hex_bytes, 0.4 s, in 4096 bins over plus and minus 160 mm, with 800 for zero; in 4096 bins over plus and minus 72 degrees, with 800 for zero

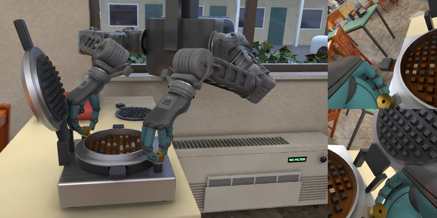R -217 295 771, -1 100 -1, -75 -1 -66, 22, tips 17 27 124, 24 64 125, 6 63 125, -10 40 60. L -7 295 616, 0 100 0, 64 0 77, 21, tips 15 -29 124, 24 -65 125, 6 -66 125, -10 -40 59. Base. Camera 1261, 1 29 96, 100 -2 0

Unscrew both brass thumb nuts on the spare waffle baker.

8027FC7FD8067FE381EEC7F380180580080080080080080080080E7E18027F97FF800801375EEE8008008008008008008008008008007F97F0800800800
